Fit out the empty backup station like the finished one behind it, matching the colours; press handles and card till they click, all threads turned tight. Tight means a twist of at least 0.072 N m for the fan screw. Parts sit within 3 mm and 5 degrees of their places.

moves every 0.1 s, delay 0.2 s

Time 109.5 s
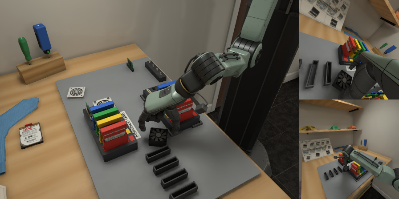C540 R507645384500600500401500514055t520505649i520607650m508552589r487549580e589612450

R500511501
R500513500t500503500i500497500
R500514500t500503500i500497500
R500512500i500497500
R500508500t500503500i500497500
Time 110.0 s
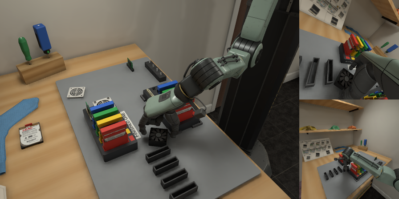C540 R507651385500600500401500514050t520509649i520603650m508552589r487549580e590612451

Rt500503500i500496500
Rt500503500
Rt500503500i500496500
Rt500504500i500496500
Ri500496500
Rt500504500i500495500
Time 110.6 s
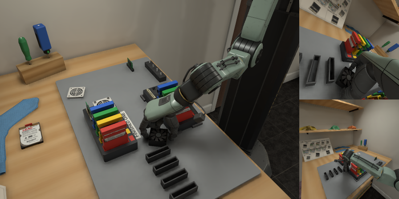C540 R507653385500600500401500514043t520513649i520598650m508552589r487549580e590612451

Rt500504500i500495500
Rt500504500i500494500
R500497500t500504499i500495499r500500499
R500493500t500512498i501488498m500500497r500500497
R500487500t501519497i502482496m500500496r500500496
R500481500t501520497i502482497
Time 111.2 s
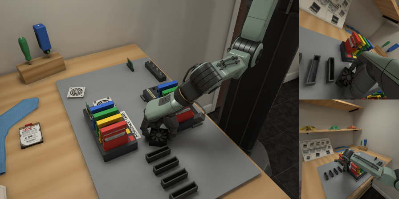C540 R507652385500600500401500514037t519516649i519592650m508552589r487549580e590612451

R500471501t502521497i503480496m500500496r500500497
R501462503m500500496r500500497
R501454509500497500500m500500496r500500497
R501447516501494500500m500500496r500500497
R503450529501491500500t501521497i502481497m500500496r500501497
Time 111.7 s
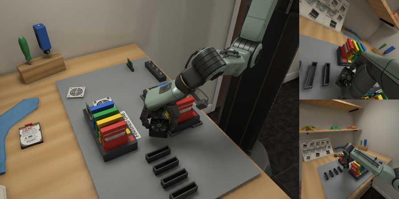C540 R508639385500600500401500514035t520518649i520591650m508552583r487549575e588611449

R505458541500487499500
R506472551500484499500m500501497r500501497
R506485556500482500500
R506496556501482500500
R506504552501483499500i502480496m500501499r500501498
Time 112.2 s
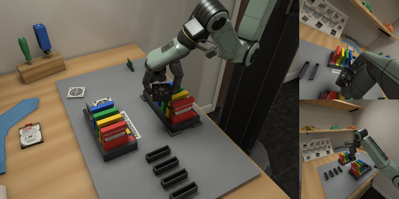C540 R510615403500600499400500493035t520518649i520591650m508553578r487550570e588613455

R505510548501484499500
R505517545500485500500
R505524543500487500500
R504533532501491500500
R502543514501496500500
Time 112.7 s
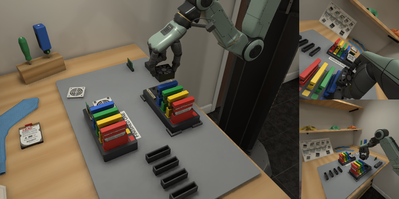C540 R513620433500600499409500459036t519518649i519591650m508554576r487551567e603617473

R501542502
R500531499
R500517500
R500506500
R500501500
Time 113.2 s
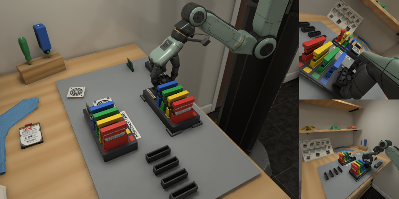C540 R514638439501600500411501454036t519518649i519591650m508554576r487551567e614617476

hold
hold
R500502500499499500500
R500506500
R500509501499500499500
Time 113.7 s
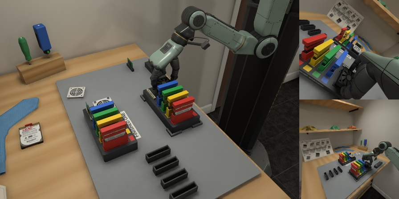C540 R514640439500600500411500454036t519518649i519591650m508554576r487551567e615617476

R500508500
R500506500
R500504501
R500503500
R501501499
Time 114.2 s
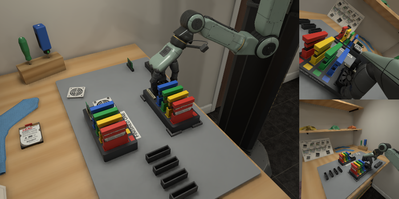C540 R514643439501600499411500454036t519518649i519591650m508554576r487551567e616617477

R501500499
R500500500
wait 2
Rt501515498i502486498r500501500
R500501500t500504500i500496500r500501500
Rt500499500i500501500r500499500
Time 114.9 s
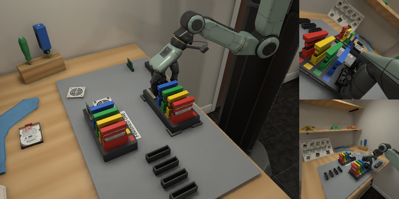C540 R514644439501600499411500454037t519517649i519592650m508554576r487552567e616617477

Rr500499500
Rt500499500i500501500
R500500500t500499500
R500495500t500497500i500503500
R499489500t500494500i500507500m500499504r500499504
R496478500t501496500i501507500m500498508r500499506
R491468501500501500500t501499500i501504500m500498509r500498509
R474464502500503500500t500501500m500499508r500499507
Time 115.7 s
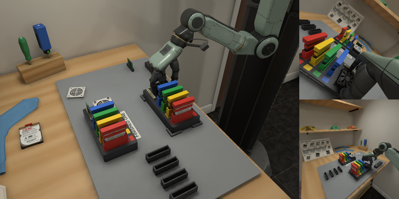C540 R514641439501600499411500454045t519512649i519598650m508554578r487550569e615617477

R458467503500506500500m500500506r500499506
R446478503500507500500
R440490503501508500500
R439499504501508501500
R439504504500508501500
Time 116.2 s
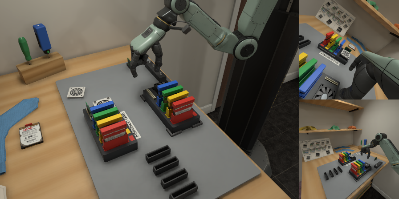C540 R493625441501600499408500462045t519512649i520600650m508552589r487548579e593615472

R440509504500509501500
R440513503500509502500
R442516503501508502500
R444518504501507502500
R449519504500507502500
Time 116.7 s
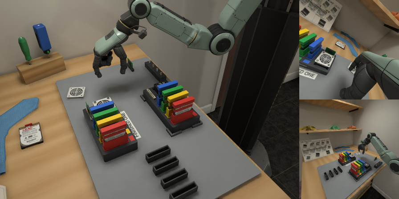C540 R460629443501600499403501477045t519512649i520600650m508552589r487548579e568608468

R454520503500507502500
R458521502500506502500
R463523502500505502500
R467524502501505502500
R476522501501504502500
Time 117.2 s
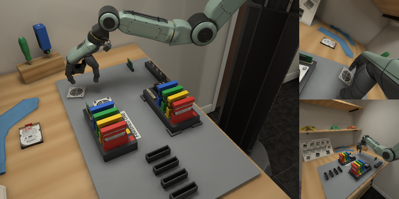C540 R432641445501600499401501490045t519512649i520600650m508552589r487548579e546594466

R486519500
R494513500500501502500
hold
hold
hold
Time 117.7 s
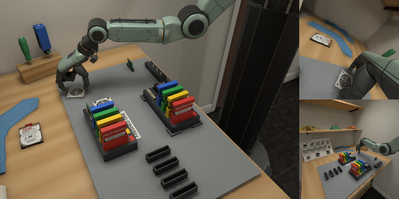C540 R424649445499600500400499494045t519512649i520600650m508552589r487548579e540589465

hold
hold
R500504499t500503500i500497500
R500507499t500505500i500495500
R500509500t500505500i500495500
